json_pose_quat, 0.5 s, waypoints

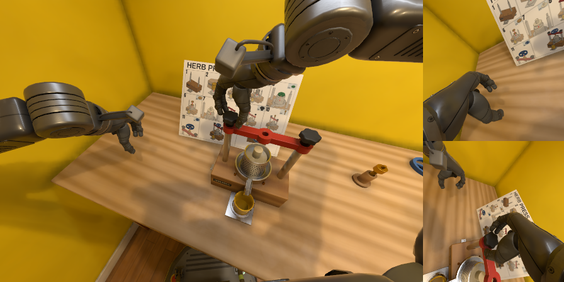R 375 -76 261, 0 -1 -100, 89 46 -1, 44, tips 15 17 124, 24 76 125, 7 77 125, -10 40 66, -22 39 59. L 419 202 143, 0 0 -100, -100 0 0, 52, tips 15 -13 125, 24 -80 126, 7 -80 125, -10 -40 66, -22 -40 60. Base. Head -5 45. Camera 104 -6 489, 65 -6 -76, -8 -100 1
{"right": {"position": [0.375, -0.076, 0.261], "rotation": [0.002, 0.520, 0.854, -0.005], "gripper": 0.044, "thumb": [0.015, 0.017, 0.124], "index": [0.024, 0.076, 0.125], "middle": [0.007, 0.077, 0.125], "ring": [-0.010, 0.040, 0.066], "little": [-0.022, 0.039, 0.059]}, "left": {"position": [0.419, 0.202, 0.143], "rotation": [0.002, -0.707, 0.708, 0.000], "gripper": 0.052, "thumb": [0.015, -0.013, 0.125], "index": [0.024, -0.080, 0.126], "middle": [0.007, -0.080, 0.125], "ring": [-0.010, -0.040, 0.066], "little": [-0.022, -0.040, 0.060]}, "base": [0.000, 0.000, 0.000], "head": [-0.082, 0.792]}

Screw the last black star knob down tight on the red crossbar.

{"right": {"position": [0.376, -0.077, 0.261], "rotation": [0.001, 0.041, 0.999, -0.002], "gripper": 0.045, "ring": [-0.010, 0.040, 0.064]}, "left": {"rotation": [0.004, -0.707, 0.707, 0.001], "gripper": 0.053, "little": [-0.022, -0.040, 0.059]}, "head": [-0.084, 0.792]}
